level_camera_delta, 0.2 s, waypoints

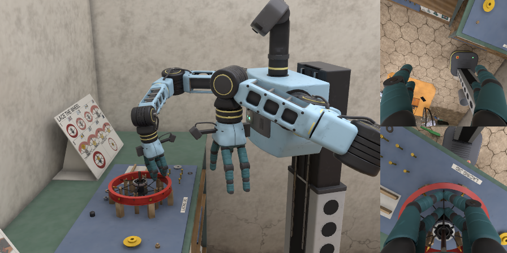R -122 574 1285, 17 98 8, 43 0 -90, 0, tips 19 -7 131, 19 6 131, -19 8 132, -19 -7 132. L 82 390 862, 0 100 0, -24 0 97, 112, tips 19 66 131, 19 -66 131, -19 -66 131, -19 66 131. Base. Camera 683, -1 30 95, 100 2 0

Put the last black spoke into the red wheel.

R499505500500500501500t500503499i500496499m500494498r500506498 L500500500500500500500 B500500500
